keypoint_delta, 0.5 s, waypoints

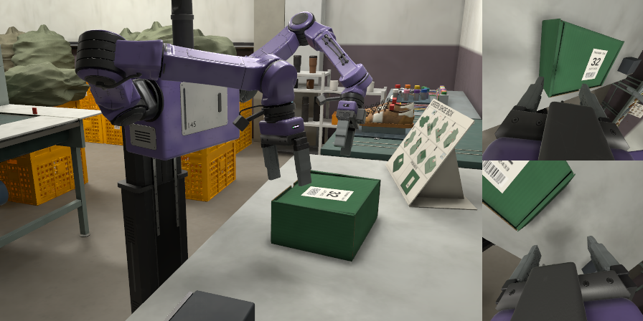R 99 297 907, 16 98 -8, 53 -15 -84, 94. L 286 319 1233, -23 86 -46, -39 -51 -76, 72. Base. Camera 508, 0 28 96, 100 1 0

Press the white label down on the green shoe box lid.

R499501501 L552494562496511499520513541 B500500500
